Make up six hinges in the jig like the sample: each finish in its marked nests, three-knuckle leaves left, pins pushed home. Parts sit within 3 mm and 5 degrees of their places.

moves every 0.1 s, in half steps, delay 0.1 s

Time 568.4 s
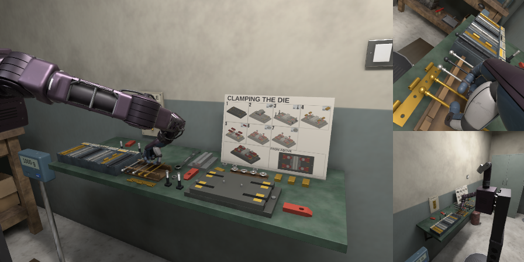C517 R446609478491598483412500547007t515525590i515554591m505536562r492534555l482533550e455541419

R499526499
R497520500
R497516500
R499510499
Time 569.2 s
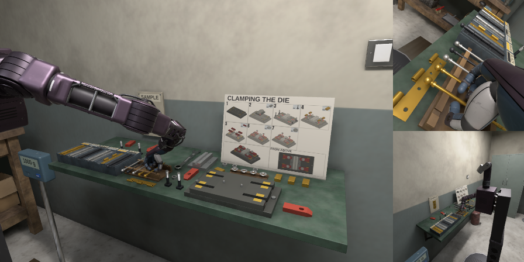C517 R446615478491598483412500547007t515525590i515554591m505536562r492534555l482533550e453544421

hold
hold
Rt500504500i500496501
hold
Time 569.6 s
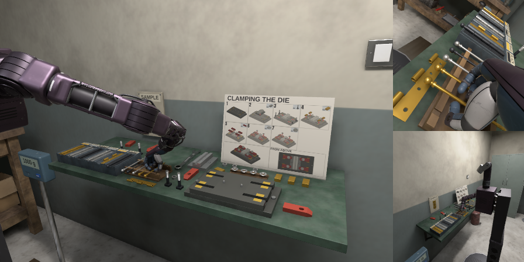C517 R446615478491598483412500547007t515525590i515553591m505536562r492534555l482533550e453544421

Ri500496500
Rt500502500i501495500
Rt500502500i501495500
Rt500503500i501495500
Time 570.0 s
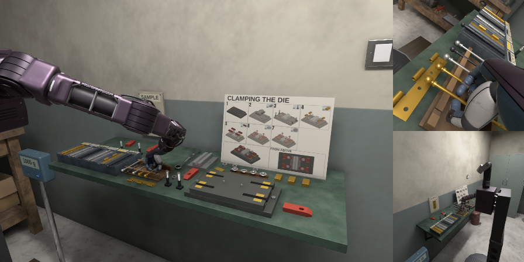C517 R446616478491598483412500547001t515529591i515548592m505536562r492534555l482533550e453545421

Rt500504500i500496500
Rt500504500i500500499
Rt500500499i500498499
Rt500501498i500497498m500500498r500500499l501500499
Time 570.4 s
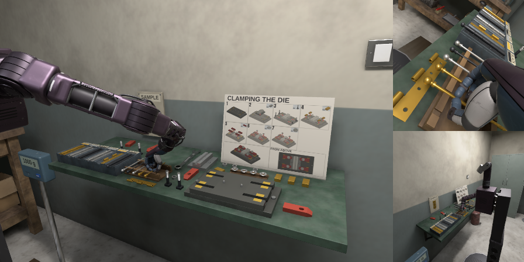C517 R446616478491598483412500547000t515532591i516545592m505536562r492534555l482533550e453544421

Rr500500497l501501498
Rm500500497
Rr500500498l500500498
Rm500500498l500500499
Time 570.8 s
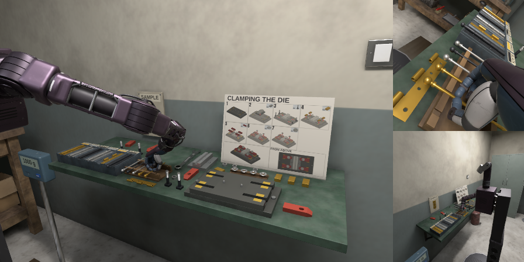C517 R446616478491598483412500547000t515531590i516544592m505536560r492534553l482533548e453544421

Rr500500499
Rm500500499
R499498499
R499496499
R499490501
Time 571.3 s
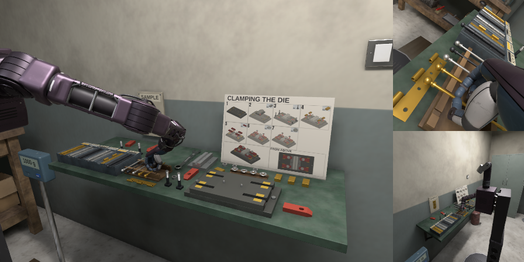C517 R446616478491598483412500547000t515531590i516544592m506536558r492534552l482533547e453544421

R499486501
R497480500
R493476499
R486468501
